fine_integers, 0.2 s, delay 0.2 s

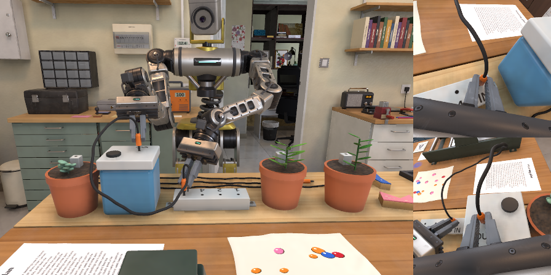R 620 -194 1027, 72 15 -67, 19 -98 -1, 12. L 648 -71 912, 64 -38 -67, -49 -87 2, 12. Base. Camera 1290 -36 1206, -96 3 -26, 3 100 1
62013,-19438,102704,-27849,-2587,-12291,1236,64839,-7102,91244,25966,-6721,11534,1235,0,0,0

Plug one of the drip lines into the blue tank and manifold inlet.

61873,-19418,100651,-28025,-2612,-12027,27,64714,-6950,89211,26120,-6786,11331,47,9,3,0
